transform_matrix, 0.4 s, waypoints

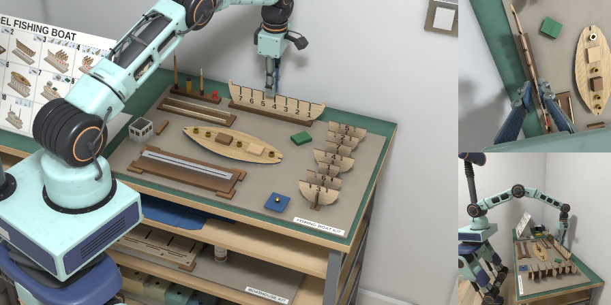R 697 7 903, 0 0 -100, -95 -30 0, 16. Camera -630 -931 2017, 60 49 -64, 64 -77 0
matrix: 0.298 -0.954 0.004 0.697 -0.954 -0.298 0.003 0.007 -0.001 -0.005 -1.000 0.903; gripper: 0.016

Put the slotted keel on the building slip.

matrix: 0.293 -0.956 0.004 0.698 -0.956 -0.293 -0.002 0.006 0.003 -0.003 -1.000 0.880
